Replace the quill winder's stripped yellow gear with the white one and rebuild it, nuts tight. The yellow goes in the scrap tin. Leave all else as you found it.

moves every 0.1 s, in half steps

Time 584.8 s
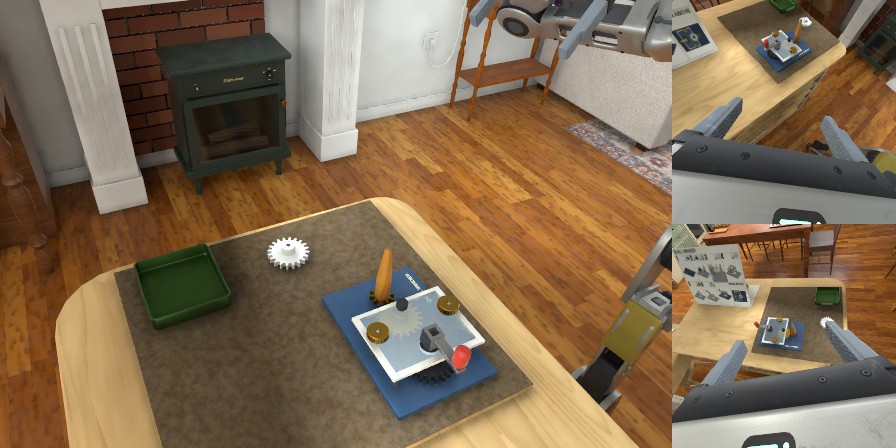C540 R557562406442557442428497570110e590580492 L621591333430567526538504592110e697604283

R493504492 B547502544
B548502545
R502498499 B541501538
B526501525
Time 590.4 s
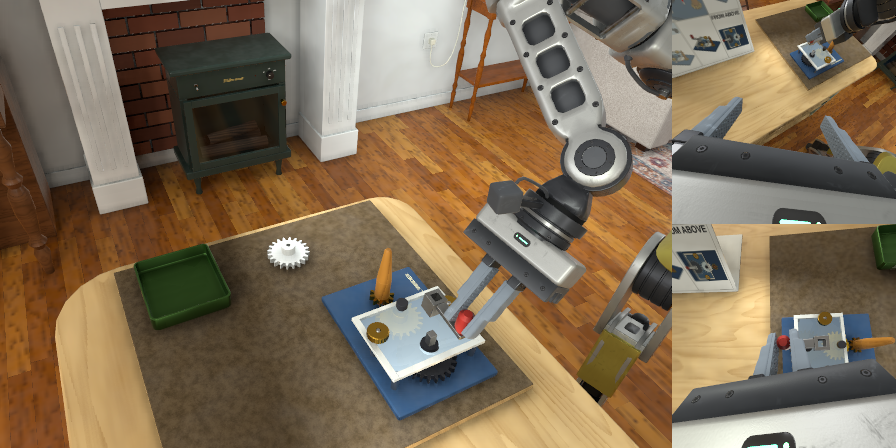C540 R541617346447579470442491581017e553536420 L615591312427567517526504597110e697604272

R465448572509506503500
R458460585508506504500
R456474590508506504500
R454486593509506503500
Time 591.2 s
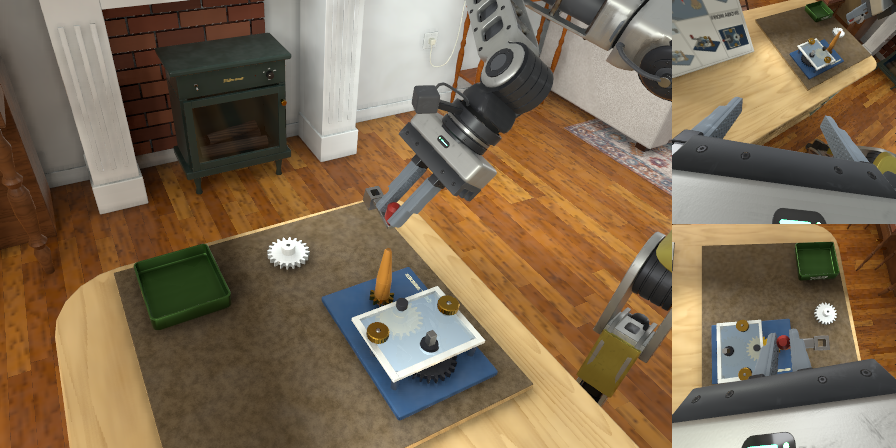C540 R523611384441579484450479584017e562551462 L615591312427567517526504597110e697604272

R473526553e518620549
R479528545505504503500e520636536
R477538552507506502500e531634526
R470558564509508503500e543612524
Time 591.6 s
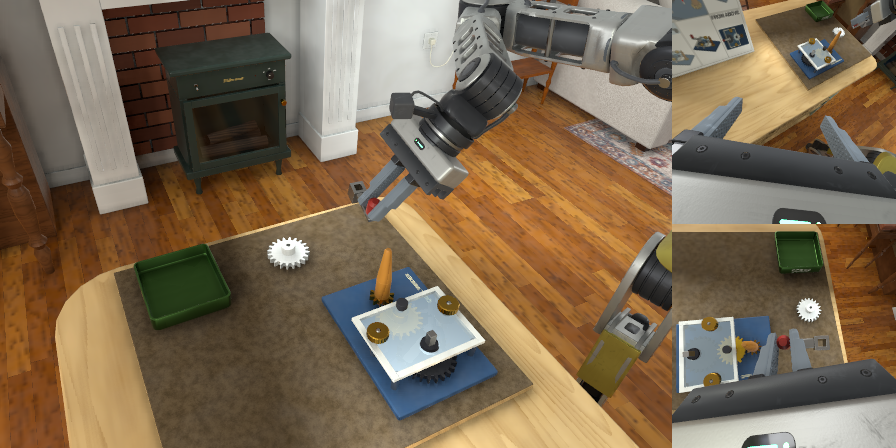C540 R518619395440579489452475584017e567579470 L615591312427567517526504597110e697604272

R470572558508506504500e544578519
R478586549509506503500
R485586532508506504500
R493576517508504504500
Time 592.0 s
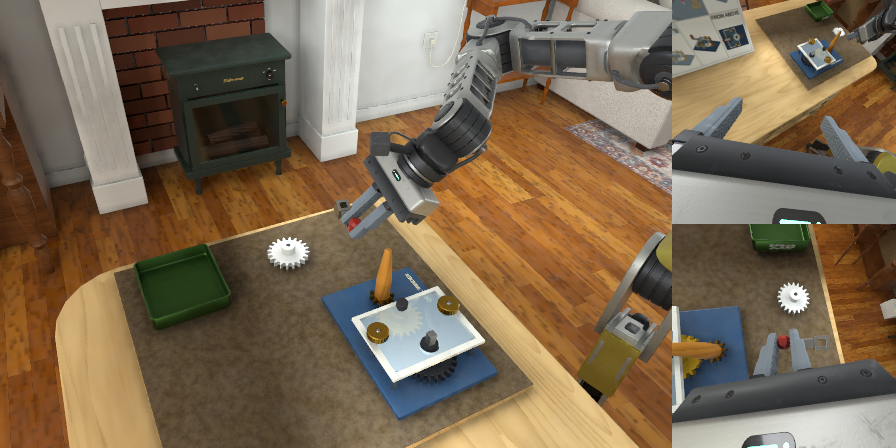C540 R514637404438578496456469584017e574591474 L615591312427567517526504597110e697604272

R498560507505504503500
R499538503
R500522500
R500512500
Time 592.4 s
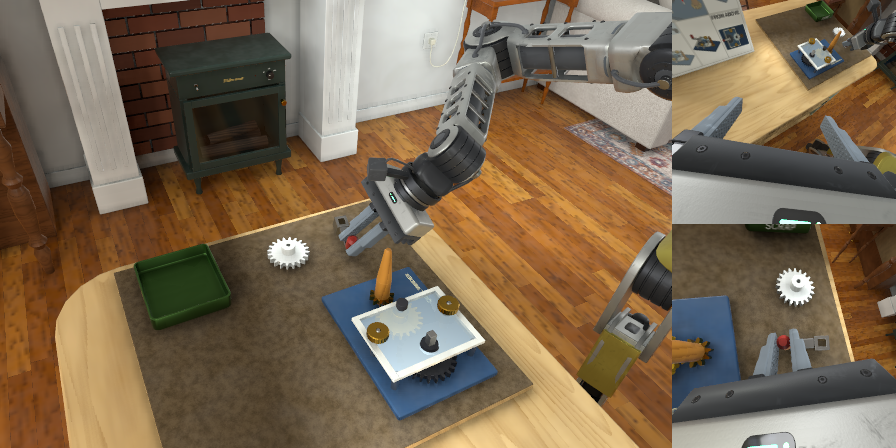C540 R514644405437578499458467585017e574592473 L615591312427567517526504597110e697604272

R500506500
hold
hold
R500500500500500500515
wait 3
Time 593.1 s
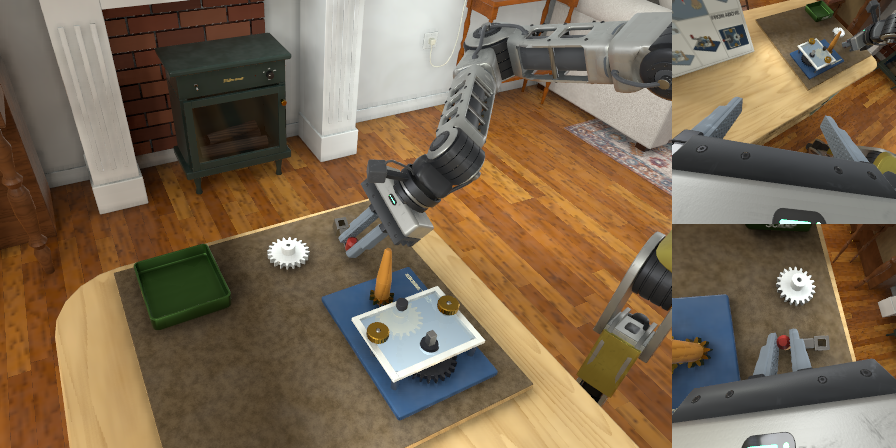C540 R514645405437578499458467585020e574593473 L615591312427567517526504597110e697604272

hold
hold
R501498497
R503488495
R503474491
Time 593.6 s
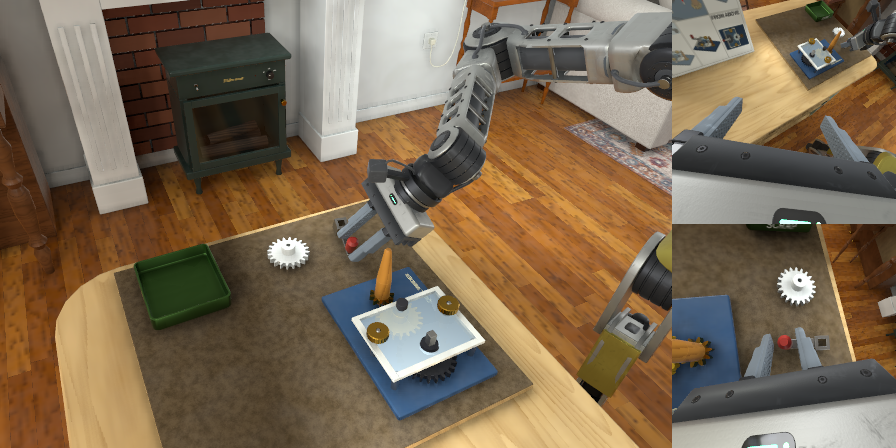C540 R514644405437578499458467585032e574593472 L615591312427567517526504597110e697604272

R503462489
R503456489500500500510
R506444494
R508430504
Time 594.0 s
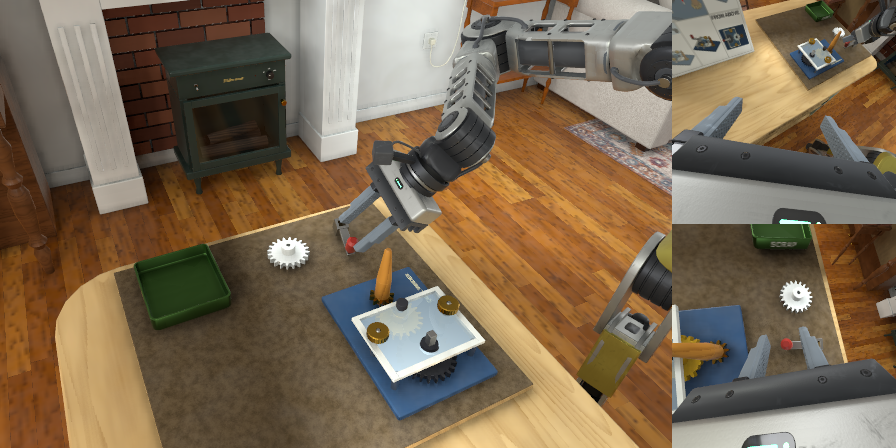C540 R515634402437577498458467585042e572589472 L615591312427567517526504597110e697604272

R514420517
R521412525
R524416530
R524424530
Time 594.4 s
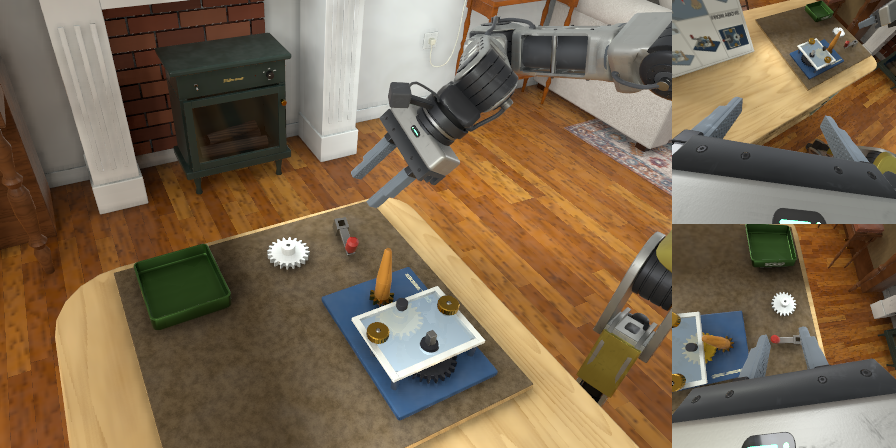C540 R519616407437578498457468584042e576592474 L615591312427567517526504597110e697604272

R520446523
R513466515
R504484507
hold
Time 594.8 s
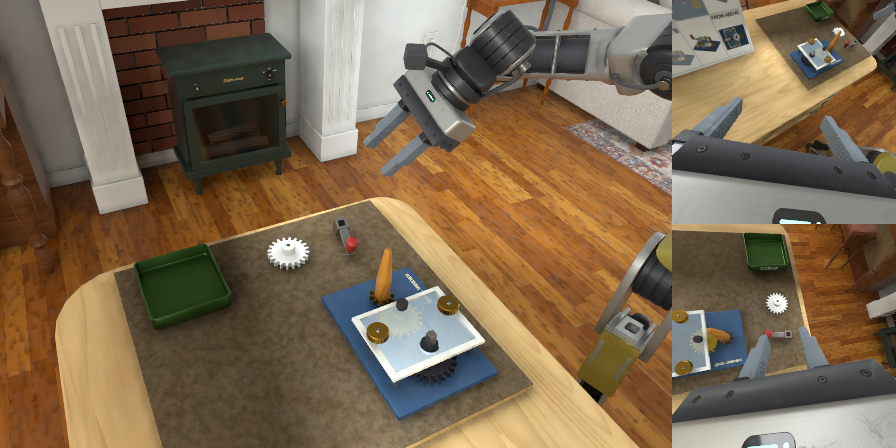C540 R522607410437578498457467584042e577594474 L615591312427567517526504597110e697604272

hold
hold
R500502500
R503506497499500496500
R505510490496502493500
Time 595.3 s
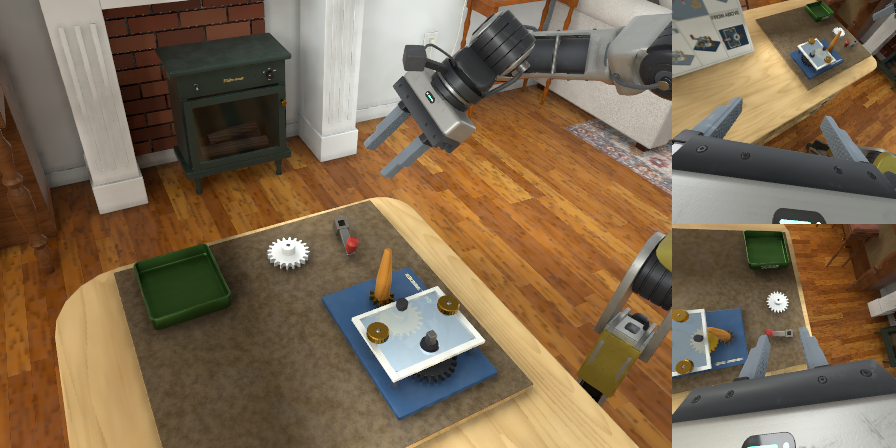C540 R522608410438579498457469585042e577594474 L615591312427567517526504597110e697604272

R506516486493504492500e493508492
R507522481490504489500e494516487
R511526475489504485500e491516484
R515528468488506483500e485514480
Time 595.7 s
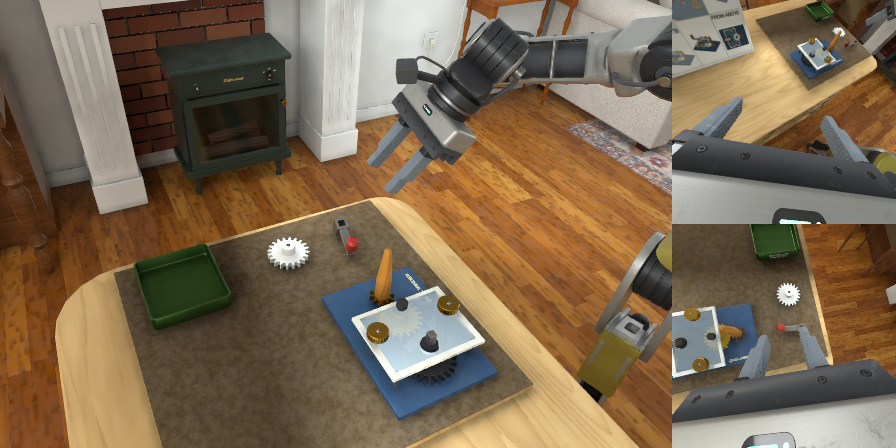C540 R524613405446584494458479588042e575596472 L615591312427567516526504597110e697604272

R517530463487506479500e484516476
R520530458486506477500e481514473
R523530455488506476500e478514471
R526530450490506476500e475510468
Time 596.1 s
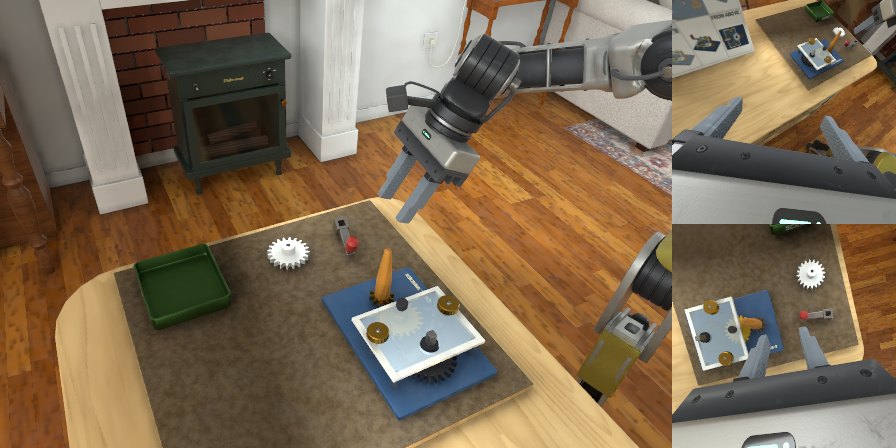C540 R529620396460591489460494592042e571599466 L615591312427567516526504597110e697604272

R527526447489506474500e476510464
R529522447491506473500e473506462
R531520448494506475500e473504461
R532516450497508478500e473500461
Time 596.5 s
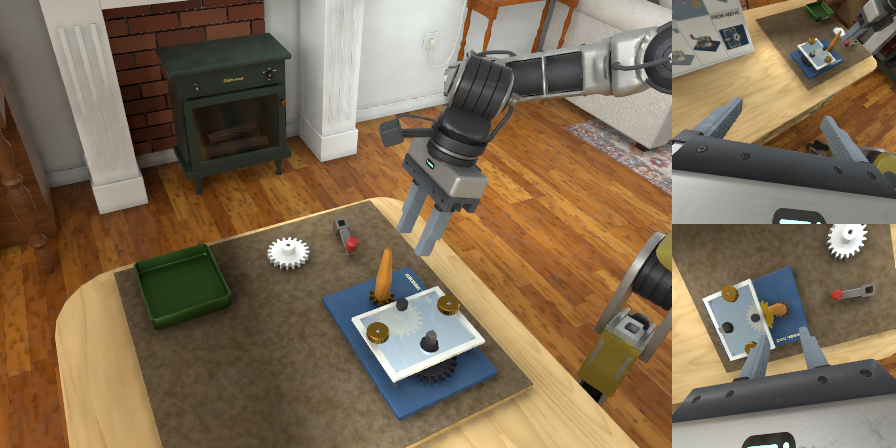C540 R535625385477596485465506593042e565601458 L615591312427567516526504597110e697604272

R531512452500508479500e473496461
R530510457502506480500e471490461
R528506462505506482500e471484463
R525502467505506484500e474484466
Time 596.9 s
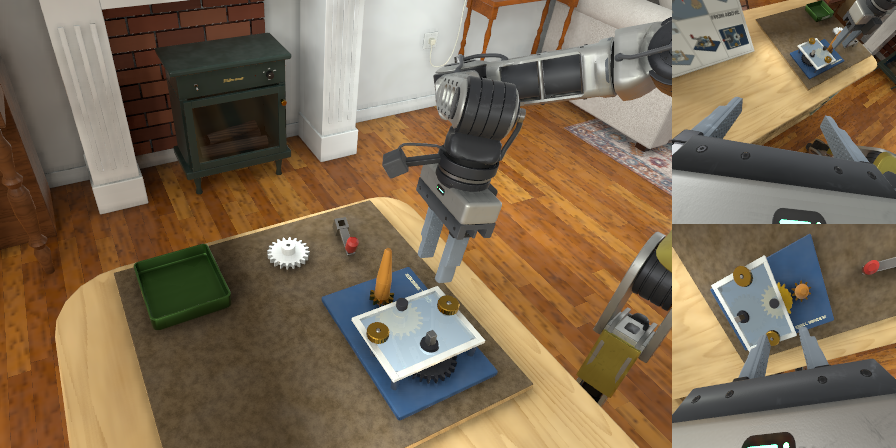C540 R541626376490599489471508595042e558599449 L615591312427567516526504597110e697604272

R522500472506506487500e478482469
R520500479507508489500e480480471
R515498482508508491500e483480474
R511498488508506493500e484480478
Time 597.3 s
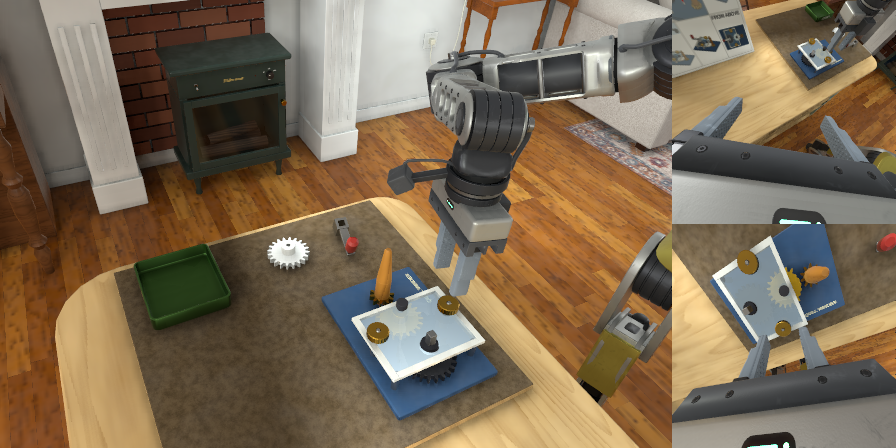C540 R545626371497600495477505597042e554595443 L615591312427567517526504597110e697604272

R510498491509506495500e487484479
R506498494507506496500e490486482
R504498494503504497500e493486492 L500500500
R503498497502502499500e495488497
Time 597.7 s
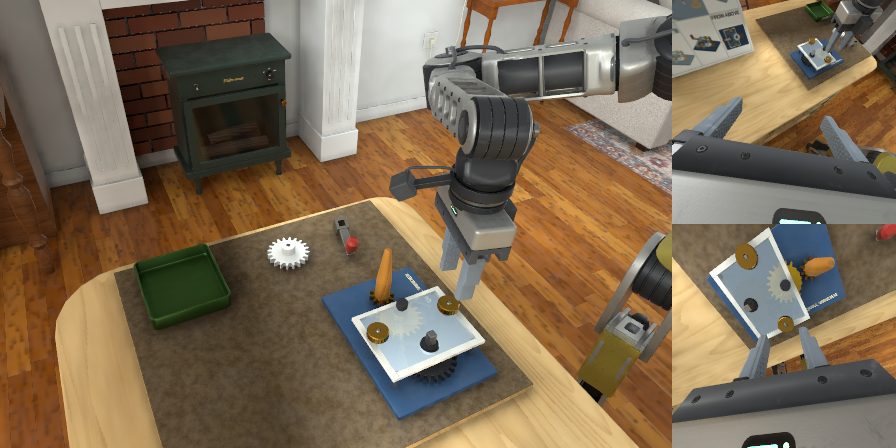C540 R546626370500600499481501598042e551591439 L615591312427567517526504597110e697604272

R502498499502502499500
hold
hold
R500514500e500494506
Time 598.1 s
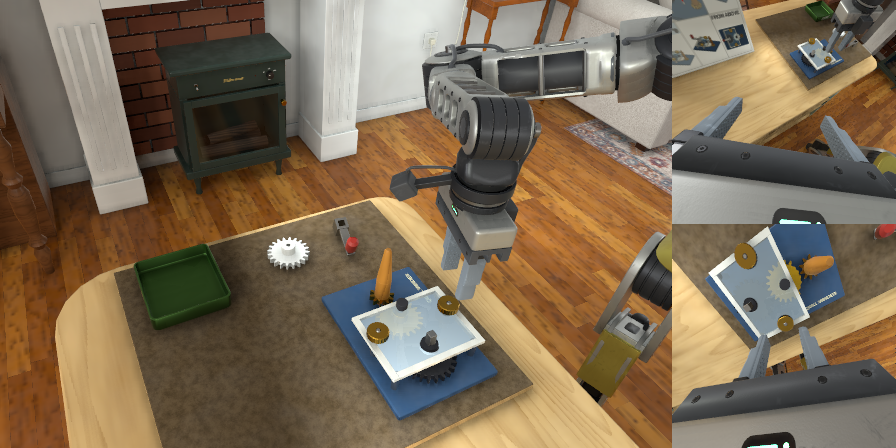C540 R546626370500600500481500598042e551591439 L615591312427567517526504597110e697604272

R500526500e501492508
R498532501e502498506
R498530501500502500500e502502508
R500522500e503506501
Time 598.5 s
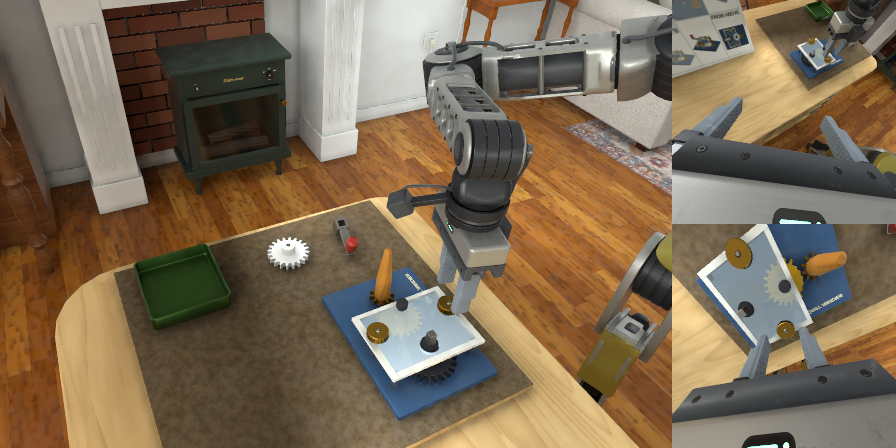C540 R546632370500600500482500598042e551590440 L615591312427567517526504597110e697604272

R500510500e503506501
R500504500e501500502
hold
hold
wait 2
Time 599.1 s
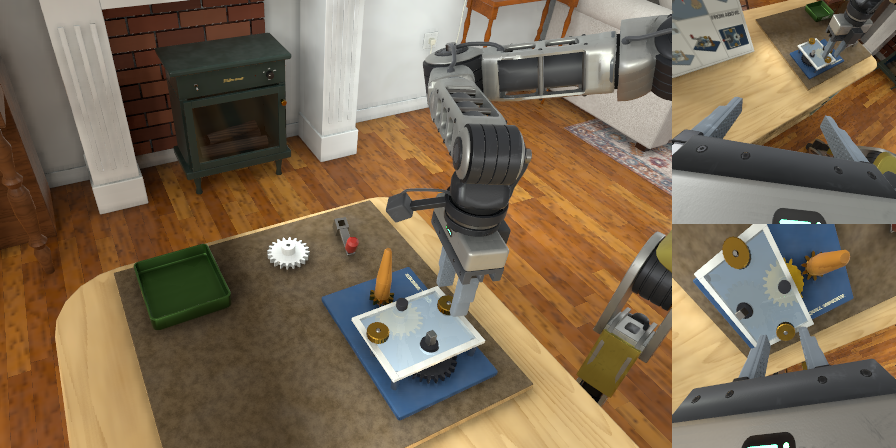C540 R546633370500600500482500598042e552590441 L615591312427567517526504597110e697604272

R501510502
R501522504
R501526504
R501524502
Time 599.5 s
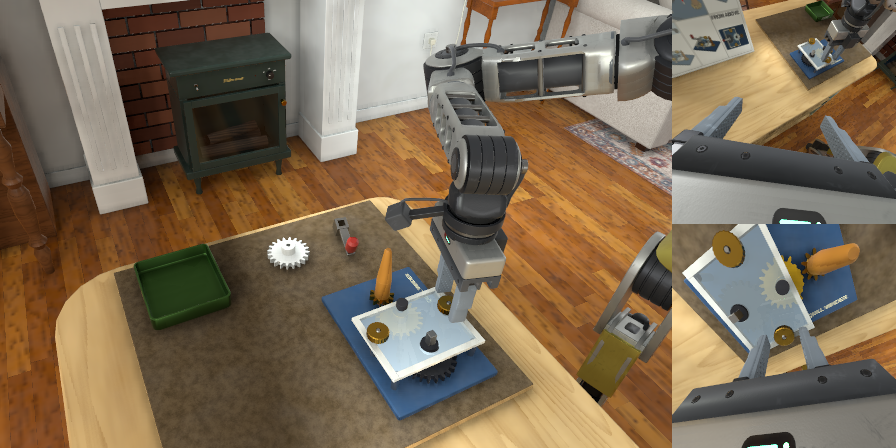C540 R546637370500600500482500598042e552591441 L615591312427567517526504597110e697604272

R500514500
hold
hold
R500500500500500500460
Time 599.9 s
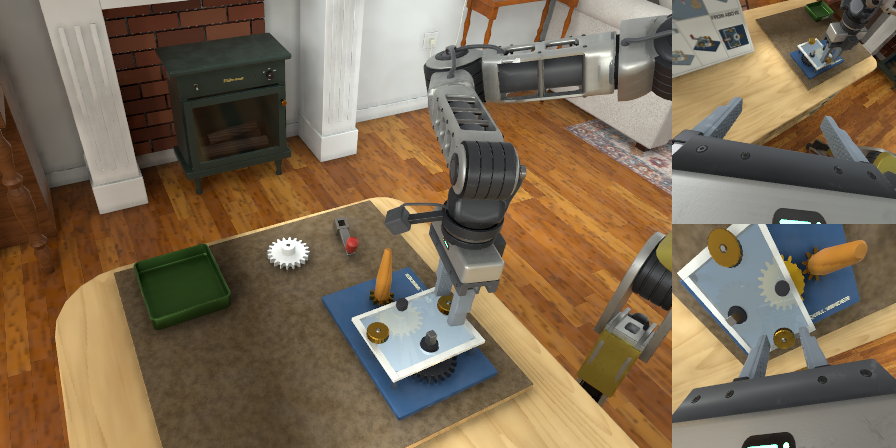C540 R546639370500600500482500598041e552592442 L615591312427567517526504597110e697604272

R500500500500500500460
R500500500500500500473
hold
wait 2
R499500498500478500500
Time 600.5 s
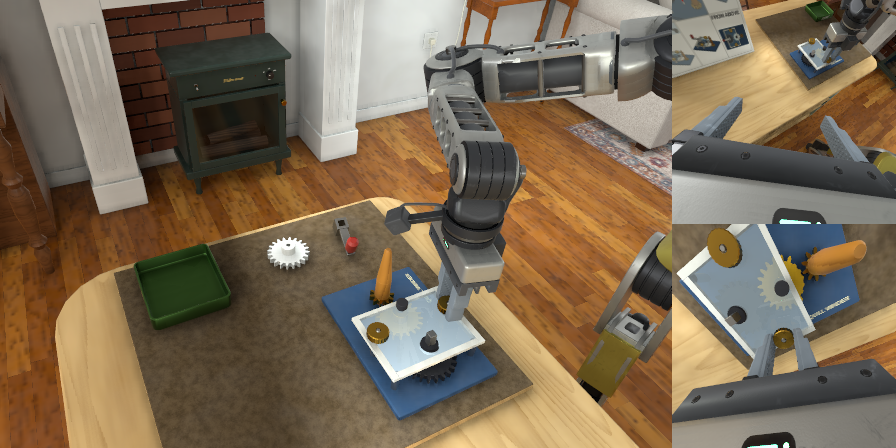C540 R546639370500600500481500598026e552592442 L615591312427567517526504597110e697604272

R499500498500452500500
R499500498500424500500
R499500498500402500500
R501500497500392500500
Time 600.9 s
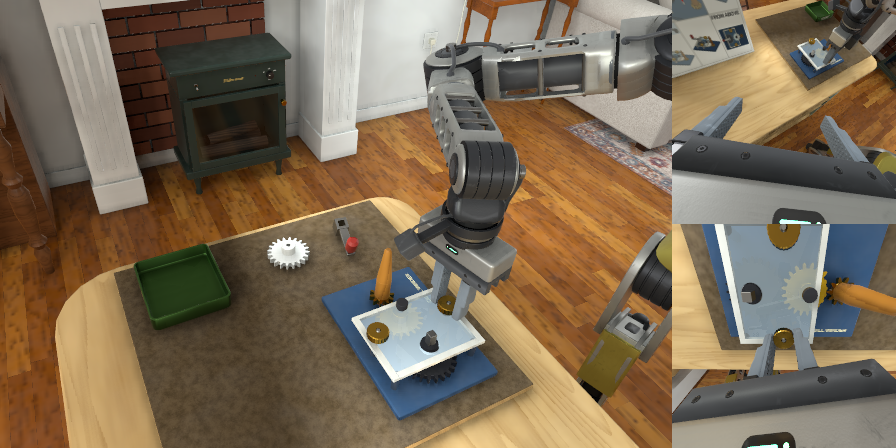C540 R546639371500600500429500570026e552591442 L615591312427567517526504597110e697604272

R501500497500390500500
R501500497500390500500
R501500497500390500500
R501500497498390501500
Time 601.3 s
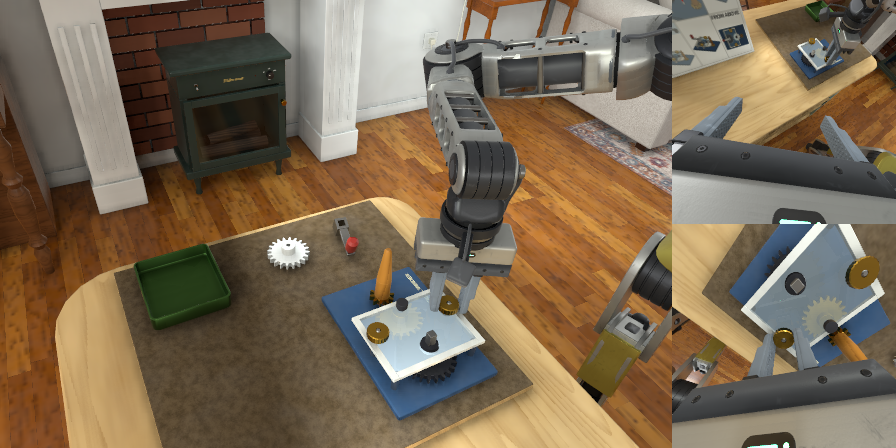C540 R546639371500600500400500497026e552589442 L615591312427567517526504597110e697604272

R501500497498390501500
R503500497500390500500
R503500497500390500500
R503500497500390500500
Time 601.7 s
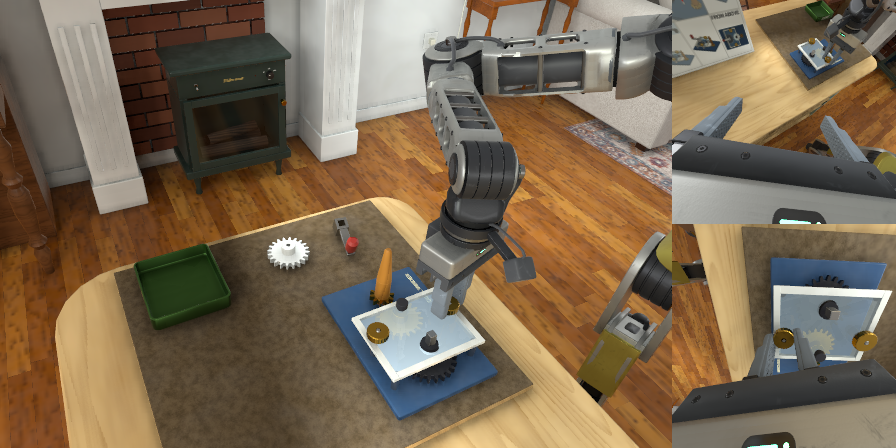C540 R546639370500600500433500426026e551588442 L615591312427567517526504597110e697604272

R503500497500390500500
R504500499500388500500
R504500499500388500500
R504500499500390500500
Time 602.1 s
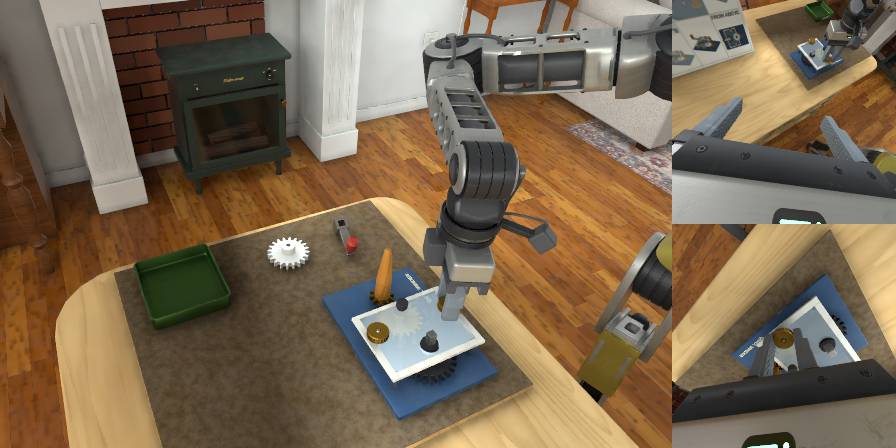C540 R546639370499600500508500400026e551587442 L615591312427567517526504597110e697604272

R504500499499390498500
R504500499499390498500
R504500499500390500500
R504500501500390500500
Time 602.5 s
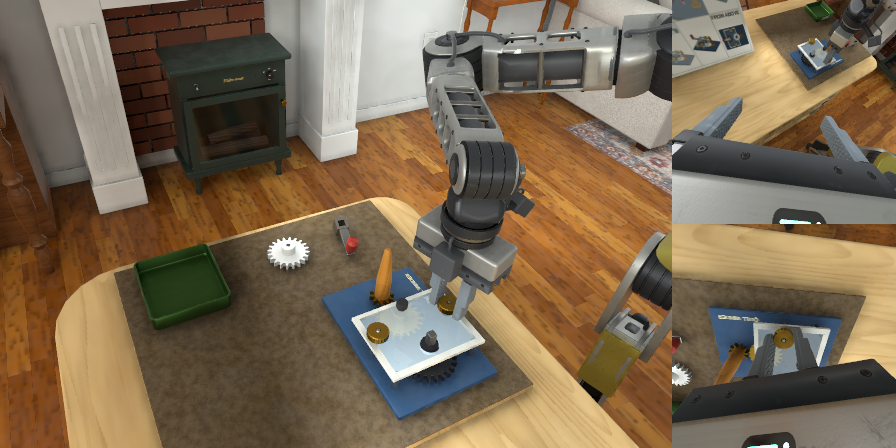C540 R546639370500600500578500437026e551586442 L615591312427567517526504597110e697604272

R504500501500398500500
R503500501500434500500
hold
hold
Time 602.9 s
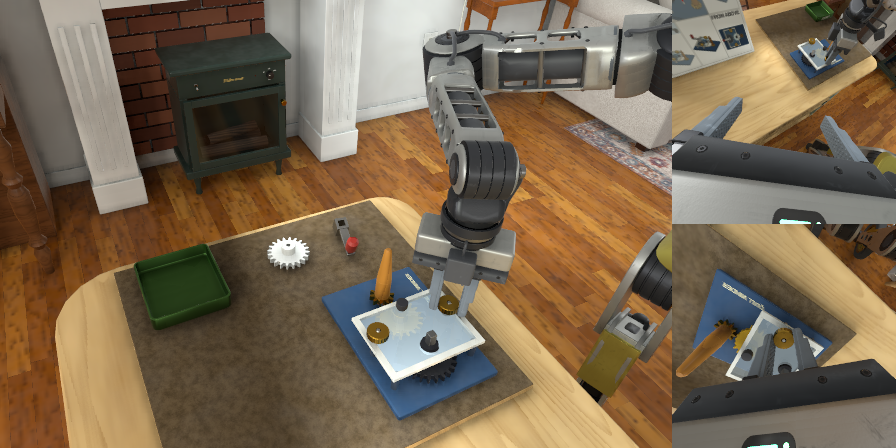C540 R546638370500600500596500471026e551586442 L615591312427567517526504597110e697604272

hold
R503500501500514500510
R503500501500534500500
R503500501500566500500
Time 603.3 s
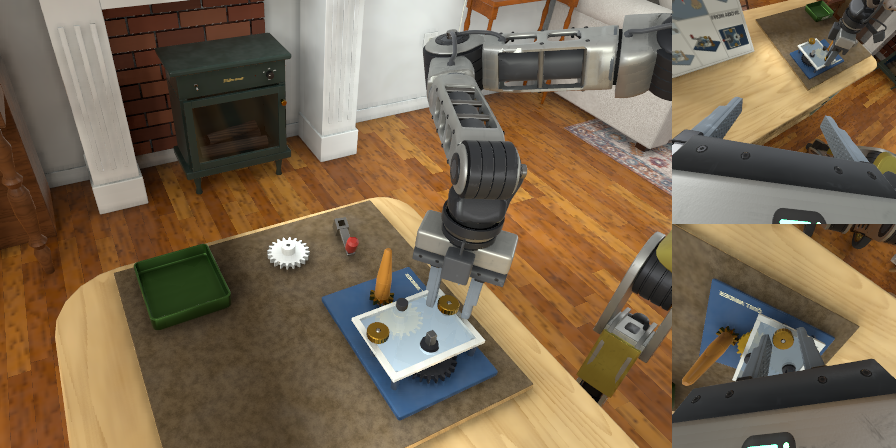C540 R546638370500600500589500454036e551586442 L615591312427567517526504597110e697604272

R500500500500592500500
R500500500500604500500e499498498
R500500500500608500500
R500498500499608498500
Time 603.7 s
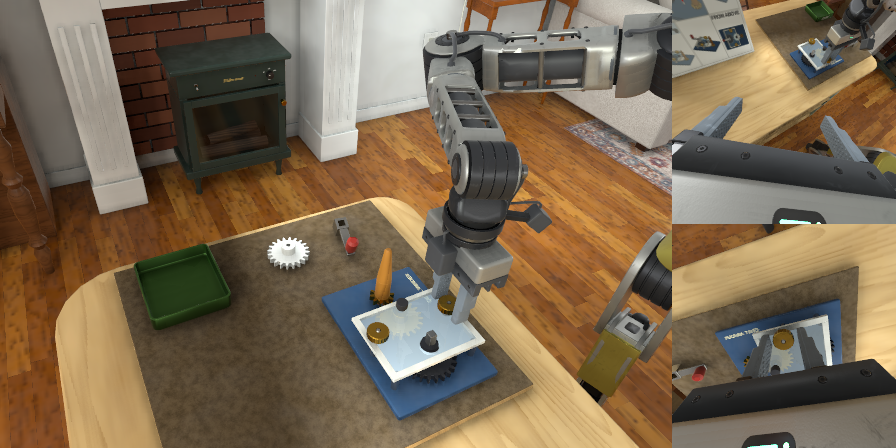C540 R547638370500600500532500405036e551586442 L615591312427567517526504597110e697604272

R500500500499606498500
R500500500500606500500
R500500500500608500500
R500500500500608500500
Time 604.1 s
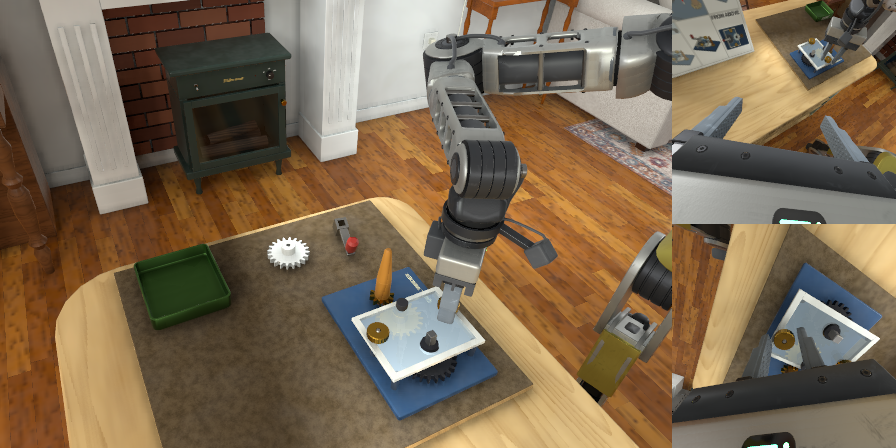C540 R546638370500600500454500411036e551587442 L615591312427567517526504597110e697604272

R500500500500606500500
R500500500500606500500
R500500500500606500500
R500500500500606500500
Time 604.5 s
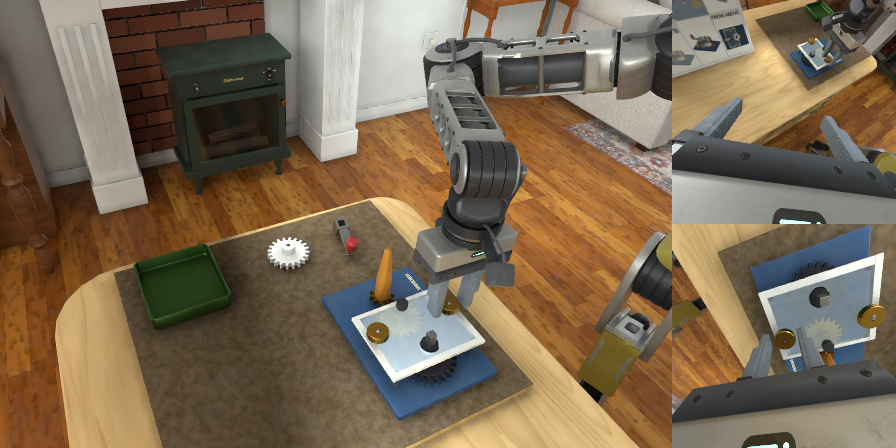C540 R546638370500600500405500470036e552589442 L615591312427567517526504597110e697604272

R500500500500608500500
R500500500500608500500
R500500500500606500500
R500500500500606500500e500500500
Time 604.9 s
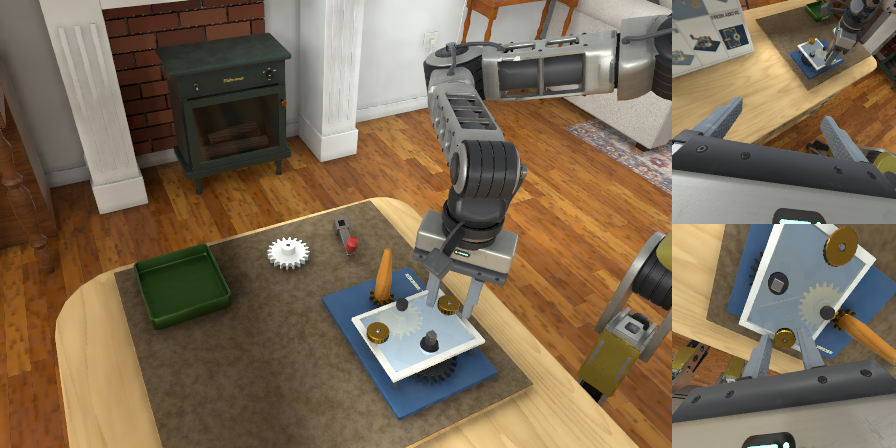C540 R546638370500600500408500538036e552591442 L615591312427567517526504597110e697604272

R500500500500608500500
R500500500500608500500
R500502500500606500500
R500500500500606500500
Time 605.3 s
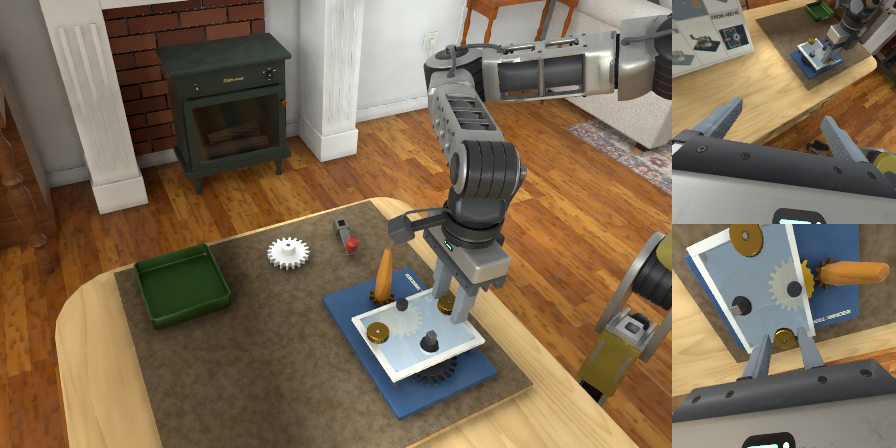C540 R546638370500600500472500596036e552591442 L615591312427567517526504597110e697604272

R500500500500606500500
R500500500500608500500
R500500500500608500500
R500500500500606500500
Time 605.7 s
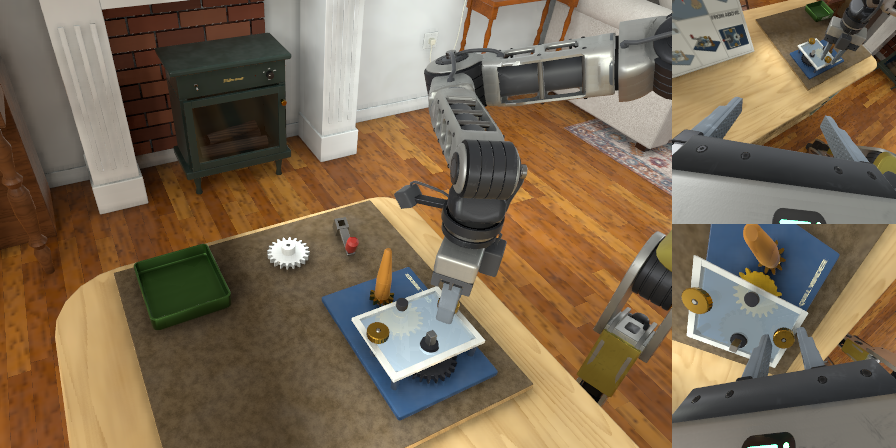C540 R546638370500600500549500587036e553593441 L615591312427567517526504597110e697604272

R500500500500606500500
R500500500500608500500
R500500500499600498500
R500500500500562500500
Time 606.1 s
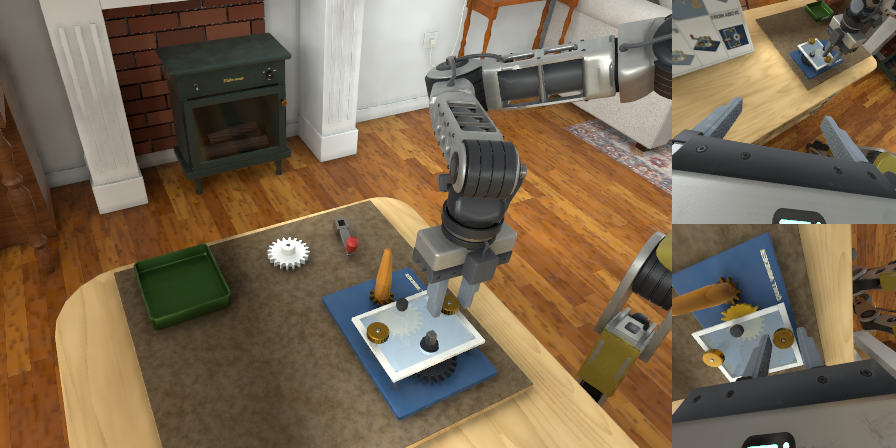C540 R546638370500600500593500537036e554595441 L615591312427567517526504597110e697604272

R500500500500522500500
hold
R500500500
R500500500500498500464
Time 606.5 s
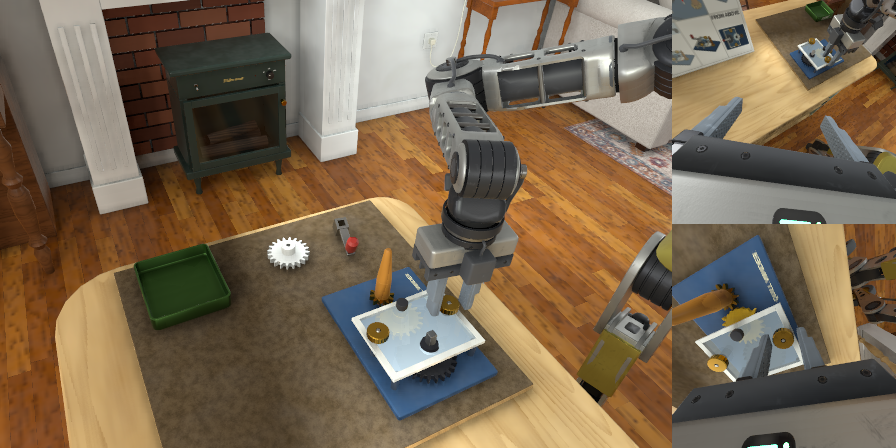C540 R546638370500600500596500528036e554596441 L615591312427567517526504597110e697604272

R500500500500484500500
R500500500500466500500
R502500499500436500500
R502500499500408500500
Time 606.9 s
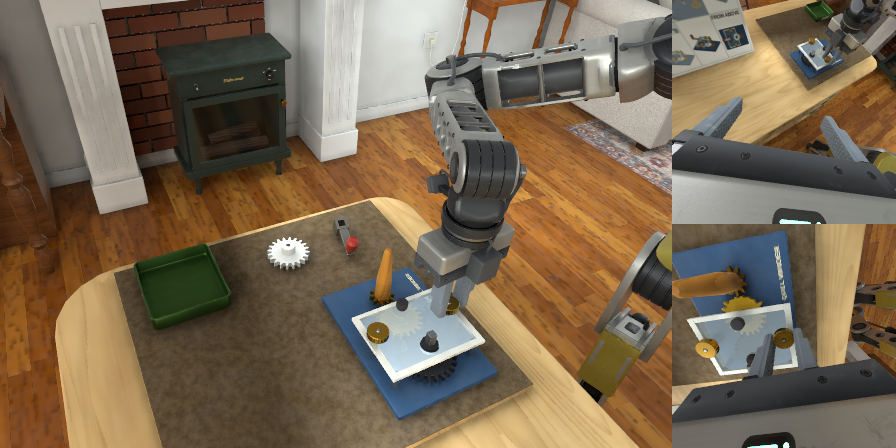C540 R546638370500600500581500559027e553595441 L615591312427567517526504597110e697604272

R502500499500394500500
R500500500500392500500
R500500500500394500500
R500500500501394502500
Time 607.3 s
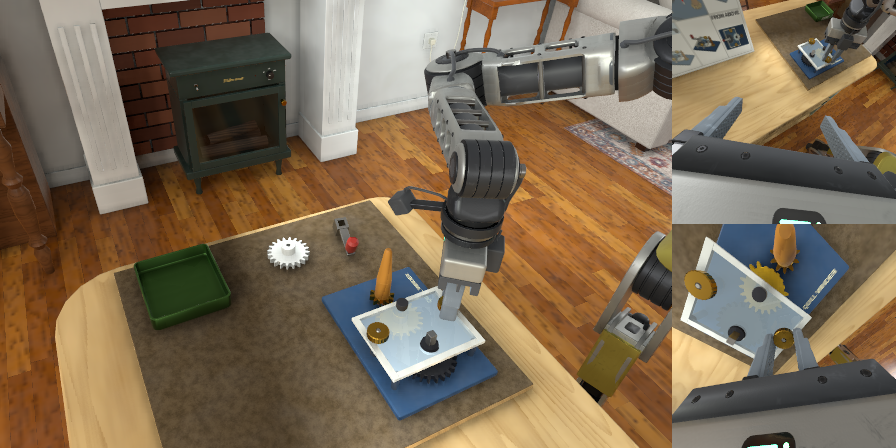C540 R546638370500600500514500599027e553593441 L615591312427567517526504597110e697604272

R500500500501394502500
R500500500500394500500
R499500498500392500500
R501500497500392500500
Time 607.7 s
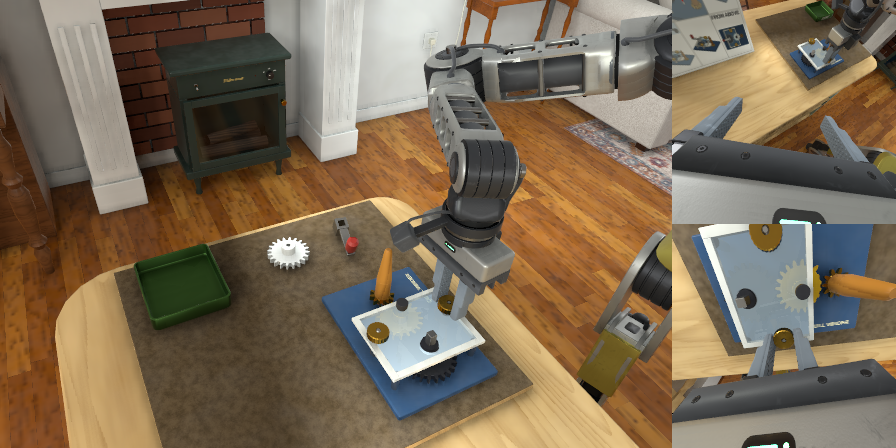C540 R546638370500600500439500579027e552591442 L615591312427567517526504597110e697604272

R501500497500394500500
R501500497500394500500
R501500497500392500500
R501500497500392500500
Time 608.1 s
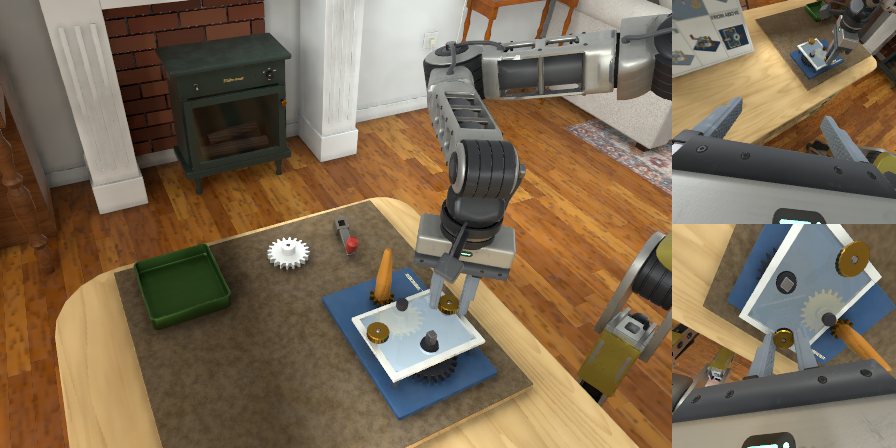C540 R546638371500600500401500512027e552590442 L615591312427567517526504597110e697604272

R501500497498394501500
R501500497498394501500
R501500497498392501500
R503500497500392500500
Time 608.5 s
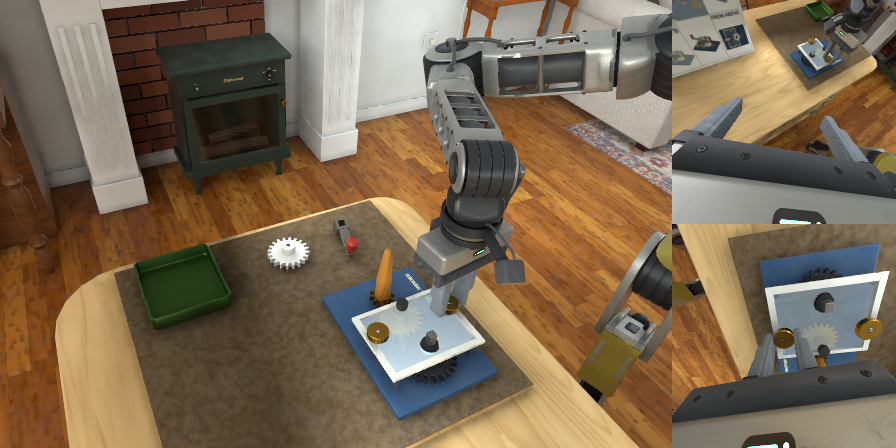C540 R546638370500600500422500438027e552589442 L615591312427567517526504597110e697604272

R503500497500394500500
R503500497498394501500
R504500499500392500500
R504500499499392498500
